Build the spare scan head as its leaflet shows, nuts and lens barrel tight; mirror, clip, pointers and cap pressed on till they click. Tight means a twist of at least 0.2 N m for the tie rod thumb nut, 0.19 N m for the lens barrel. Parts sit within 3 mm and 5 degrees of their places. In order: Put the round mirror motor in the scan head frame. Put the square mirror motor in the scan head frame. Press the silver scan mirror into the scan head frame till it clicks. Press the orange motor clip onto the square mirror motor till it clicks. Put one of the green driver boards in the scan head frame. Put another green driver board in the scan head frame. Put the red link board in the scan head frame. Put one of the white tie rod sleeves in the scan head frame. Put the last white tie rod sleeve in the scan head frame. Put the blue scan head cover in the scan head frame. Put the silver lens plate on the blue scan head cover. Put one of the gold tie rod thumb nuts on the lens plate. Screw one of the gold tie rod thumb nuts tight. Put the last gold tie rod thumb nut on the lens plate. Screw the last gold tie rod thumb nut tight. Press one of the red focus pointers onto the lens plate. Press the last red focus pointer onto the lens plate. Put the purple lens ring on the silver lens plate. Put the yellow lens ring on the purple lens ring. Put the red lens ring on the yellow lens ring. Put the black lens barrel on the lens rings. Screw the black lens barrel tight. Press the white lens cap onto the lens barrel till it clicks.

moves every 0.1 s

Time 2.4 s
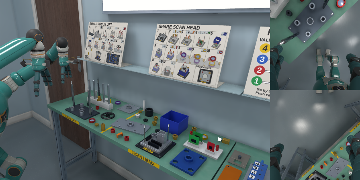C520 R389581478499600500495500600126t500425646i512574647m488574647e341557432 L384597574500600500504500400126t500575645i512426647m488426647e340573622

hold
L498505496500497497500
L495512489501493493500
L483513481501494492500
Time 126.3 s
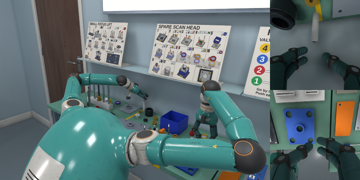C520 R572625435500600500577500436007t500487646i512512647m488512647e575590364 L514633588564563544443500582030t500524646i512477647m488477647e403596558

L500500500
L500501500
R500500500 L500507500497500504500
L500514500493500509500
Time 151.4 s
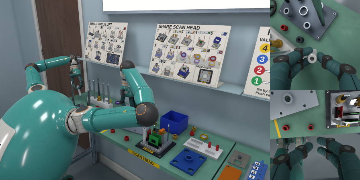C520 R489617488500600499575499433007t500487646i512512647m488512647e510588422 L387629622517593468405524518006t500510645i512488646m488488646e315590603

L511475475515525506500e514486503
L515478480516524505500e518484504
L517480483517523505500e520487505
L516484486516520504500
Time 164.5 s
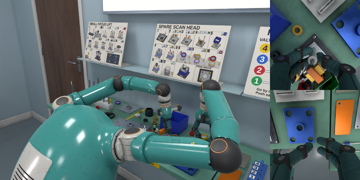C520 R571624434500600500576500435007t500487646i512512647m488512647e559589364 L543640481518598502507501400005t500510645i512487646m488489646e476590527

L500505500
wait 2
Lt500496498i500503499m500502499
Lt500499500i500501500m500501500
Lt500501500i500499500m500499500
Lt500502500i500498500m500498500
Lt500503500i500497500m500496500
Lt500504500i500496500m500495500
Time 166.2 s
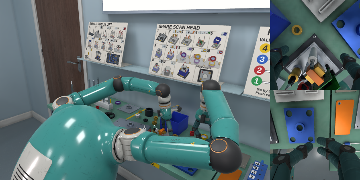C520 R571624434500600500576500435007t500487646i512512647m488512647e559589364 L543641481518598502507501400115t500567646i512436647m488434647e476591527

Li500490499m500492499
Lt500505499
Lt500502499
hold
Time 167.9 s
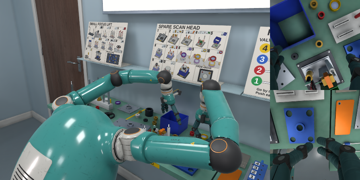C520 R571624434500600500576500435007t500487646i512512647m488512647e559589364 L550627500526596513541501409126t500575645i512426646m488426646e472584529

L518509548504474493500
L517509545504476494500
L515508538504480495500
L511506528504485496500
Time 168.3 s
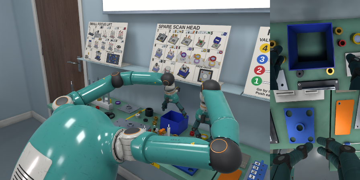C520 R571624434500600500576500435007t500487646i512512647m488512647e559589364 L558631520527593527570500429126t500575645i512426646m488426646e473586529

L506503515503491497500
L502501505
hold
hold
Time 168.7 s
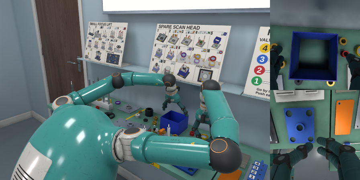C520 R571624434500600500576500435007t500487646i512512647m488512647e559589364 L559632524527591531576500435126t500575645i512426646m488426646e474587529

L499508499
L498517499
L498519500499501500500
L499515500
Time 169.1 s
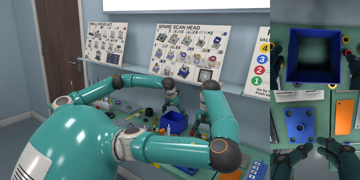C520 R571624434500600500576500435007t500487646i512512647m488512647e559589364 L559637524527591531575500434126t500575645i512426646m488426646e473589530

L499512499
L499511499
hold
hold
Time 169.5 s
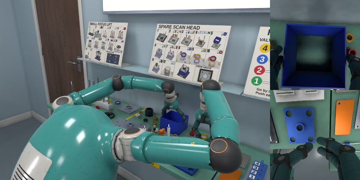C520 R571624434500600500576500435007t500487646i512512647m488512647e559589364 L558642524527591530575500434126t500575645i512426646m488426646e473591531

hold
L500500500t500495500i500505500m500505500
Li500506500
Lt500495500i500505500m500505500
Lt500499500i500505500m500505500
Lt500496501i500504501m500504501
Lt500486504i500510503m500510503
Lt500476505i500517504m500516504
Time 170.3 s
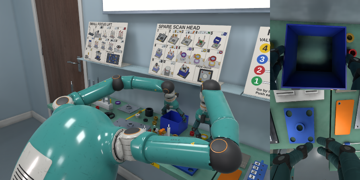C520 R571624434500600500576500435007t500487646i512512647m488512647e559589364 L558642524527591530575500434121t500570645i512432646m488432647e473591532

Lt500475505i500519504m500518504
Lt500474503i500520503m500520503
hold
Lt500475503
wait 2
L498491498501499499500
L496481495503497498500
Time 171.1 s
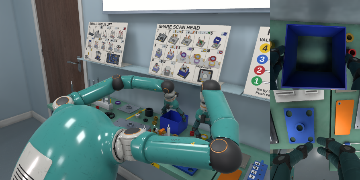C520 R571624434500600500576500435007t500487646i512512647m488512647e559589364 L558639523527591532576500435118t500569646i512433647m488433647e473591531

L493468489507493495500
L489459482511489493500
L485450477513488491500
L481447475513489491500
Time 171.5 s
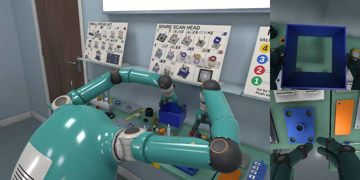C520 R571624434500600500576500435007t500487646i512512647m488512647e559589364 L553621516531581550585500447118t500569646i512433647m488433647e472580526

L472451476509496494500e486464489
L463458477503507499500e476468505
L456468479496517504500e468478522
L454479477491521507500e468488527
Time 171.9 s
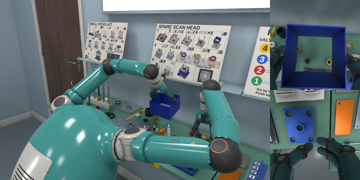C520 R571624434500600500576500435007t500487646i512512647m488512647e559589364 L539606507537579549580500439118t500569646i512433647m488433647e463567528

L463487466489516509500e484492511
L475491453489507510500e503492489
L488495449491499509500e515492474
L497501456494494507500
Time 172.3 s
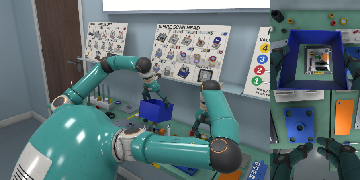C520 R571624434500600500576500435007t500487646i512512647m488512647e559589364 L527602487531590532572500431113t500567646i512441648m488431646e461563526

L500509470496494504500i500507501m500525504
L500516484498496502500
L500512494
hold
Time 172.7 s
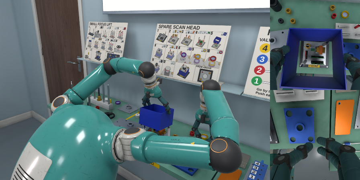C520 R571624434500600500576500435007t500487646i512512647m488512647e559589364 L527606481527591531576500435113t500566646i512440648m488431646e466564520

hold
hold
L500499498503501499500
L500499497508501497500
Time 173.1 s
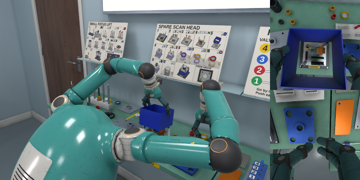C520 R571624434500600500576500435007t500487646i512512647m488512647e559589364 L527607480528590534575501434113t500566646i512440648m488431646e466564519

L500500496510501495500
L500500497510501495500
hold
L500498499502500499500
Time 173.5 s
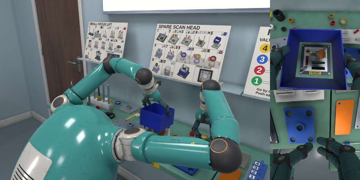C520 R571624434500600500576500435007t500487646i512512647m488512647e559589364 L527607480534584544575505434113t500566646i512440648m488431646e466561515

hold
Lm500527504
L499500500
L499502500502500498500
L498504499504500496500
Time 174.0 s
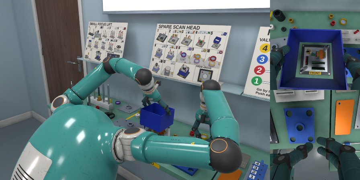C520 R571624434500600500576500435007t500487646i512512647m488512647e559589364 L527607480534583544575505434113t500566646i512440648m488431646e466561515

L499505499504500497500
L499505499
L500505500
L500504500
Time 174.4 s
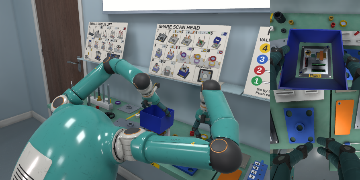C520 R571624434500600500576500435007t500487646i512512647m488512647e559589364 L527609479537580548575505434113t500566646i512440648m488431646e467561515

L500502500
hold
hold
L499509499
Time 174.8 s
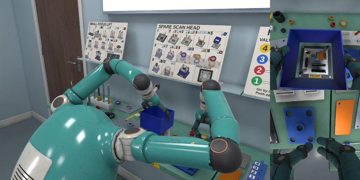C520 R571624434500600500576500435007t500487646i512512647m488512647e559589364 L527610479537580547575505434113t500566646i512440648m488431646e467562515

L499519499
L500524500
L500524500
L500523500i500507501m500528504
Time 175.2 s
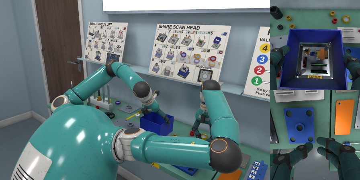C520 R571624434500600500576500435007t500487646i512512647m488512647e559589364 L527620479537580547575505434113t500566646i512440648m488431646e469566516

L499523500
L499523500
L500522499
L500518500
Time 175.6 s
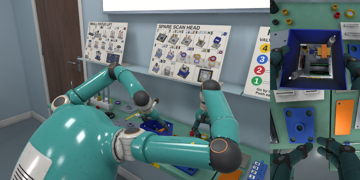C520 R571624434500600500576500435007t500487646i512512647m488512647e559589364 L527630479537580547575505434113t500566646i512440648m488431646e472570516

L500513500
L499509500
L500507500
L500505500
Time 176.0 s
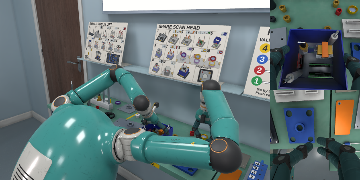C520 R571624434500600500576500435007t500487646i512512647m488512647e559589364 L527635479537580547575504434113t500566646i512440648m488431646e474573517

L499502500i500506501m500529504
hold
hold
L500499500500500500500
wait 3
L500500500t500487503i500503501m500518504
Lt500498501i500501500m500503501
Lt500501500i500499500m500499500
Lt500502500i500497500m500498500
Lt500503500i500495500m500497500
Lt500506500i500491500m500496501
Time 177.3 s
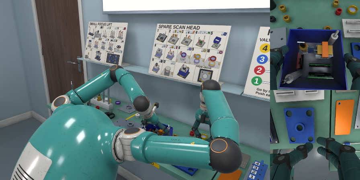C520 R571624434500600500576500435007t500487646i512512647m488512647e559589364 L527635479537580548575505434120t500570646i512438648m488428646e474573516

Li500490499
Lm500500501
L500496500i500496499
L500486500
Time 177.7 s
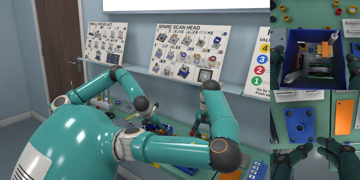C520 R571624434500600500576500435007t500487646i512512647m488512647e559589364 L527635479537580548575505434126t500575646i512428647m488425647e474573516

L499481500
L499488500
hold
hold
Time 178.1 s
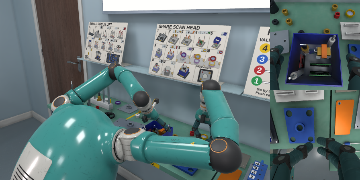C520 R571624434500600500576500435007t500487646i512512647m488512647e559589364 L527629479537580548575505434126t500575646i512427647m488426647e472570517

L496499505498493502500t500498500i500501500m500502500
L490498510496486503500t500489500i500510500m500511500
L485496514494480503500t500489499i500511499m500511499
L482495517492475504500t500491499i500510499m500510499
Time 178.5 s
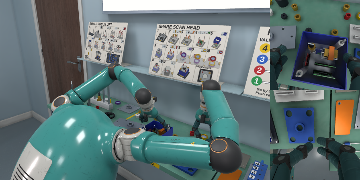C520 R571624434500600500576500435007t500487646i512512647m488512647e559589364 L523628483525584549586504448113t500566646i512436647m488436647e471570518

L480495520491473504500t500493499i500510499m500510499
L479495521491472503500t500494500i500511500m500512500
L479496521491472502500t500494500i500512500m500512500
L479496520490472502500t500493500i500512500m500513500
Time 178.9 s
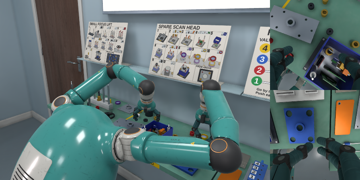C520 R571624434500600500576500435007t500487646i512512647m488512647e559589364 L515627491505590544598504481095t500559646i512447647m488447646e467571526

L479496520490472500500t500493500i500512500m500512500
L478496521490472499500t500492500i500511500m500511500
L478497521491472498500t500492500i500505500m500505500e473499527
L478497521491472497500t500491500i500504500m500504500
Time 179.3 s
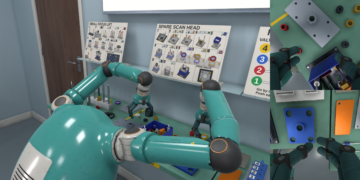C520 R571624434500600500576500435007t500487646i512512647m488512647e559589364 L504625501489596526596503527071t500549646i512461647m488461646e458572538

L478497521491472496500t500491500
L477498521491472496500t500501500
L477499521492472495500t500494499i500508499m500508499
L477499520493472494500t500499500i500501500m500501500
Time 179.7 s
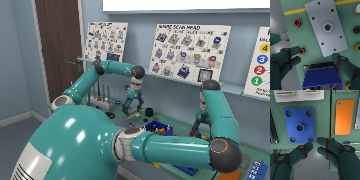C520 R571624434500600500576500435007t500487646i512512647m488512647e559589364 L495625508488599510580504560064t500544646i512463647m488463646e442573550

L477499521494472493500t500491499i500505500m500505500
L477500522495472492500t500497500i500497500m500497500
L479502523496472491500m500497500
L482503525496472491500t500501500i500497500e451505510
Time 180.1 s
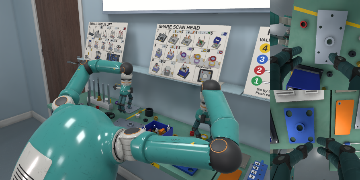C520 R571624434500600500576500435007t500487646i512512647m488512647e559589364 L485625518500600498544502590056t500537645i512465646m488465646e422575558

L484505529497472491500e452507507
L486507531498472491500e454509505
L489510535499473491500e458510502
L493511538501473491500
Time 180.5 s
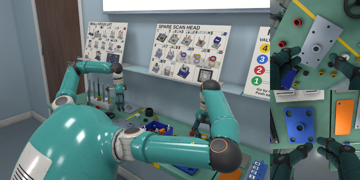C520 R571624434500600500576500435007t500487646i512512647m488512647e559589364 L480627530513599496509502600058t500538645i512464646m488463646e402579560

L497513542502472490500
L500516546503472490500
L503519550504472491500
L506520552505472491500
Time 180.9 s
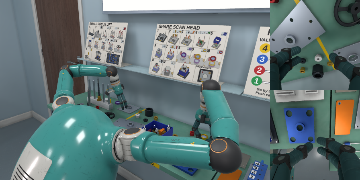C520 R571624434500600500576500435007t500487646i512512647m488512647e559589364 L479635552528596510463501593058t500538645i512464646m488463646e391584561

L508521553506472492500
L508522555507472492500
L509521554507473493500e508506504
L509520551508474494500
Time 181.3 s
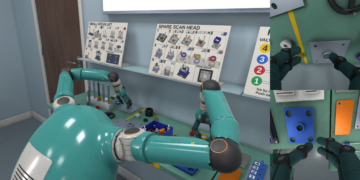C520 R571624434500600500576500435007t500487646i512512647m488512647e559589364 L483644576530590530429501570058t500538645i512464646m488463646e391588562

L508516542507478495500
L506513532506483497500
L504507518504491499500
hold
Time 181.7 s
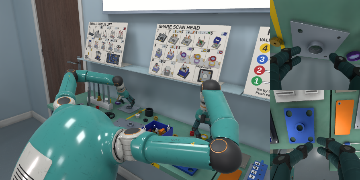C520 R571624434500600500576500435007t500487646i512512647m488512647e559589364 L485649590525586544414500550058t500538645i512464646m488463646e397591564

L500500500
hold
L500501501499500500500
L502504504493500504500
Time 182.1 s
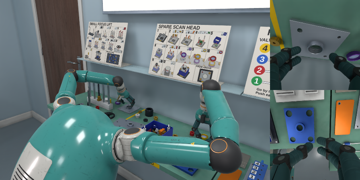C520 R571624434500600500576500435007t500487646i512512647m488512647e559589364 L485649590525586544413500550058t500538645i512464646m488463646e397591564

L503508506486500508500
L504511508481500511500
L504512510479500512500
L504511509480500511500
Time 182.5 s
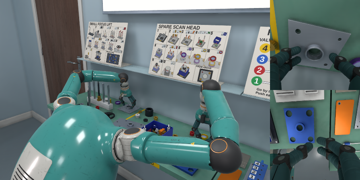C520 R571624434500600500576500435007t500487646i512512647m488512647e559589364 L486654593511597520413500550058t500538645i512464646m488463646e408593565

L504509507484500508500
L503506504491500505500
L501502501497500502500
hold
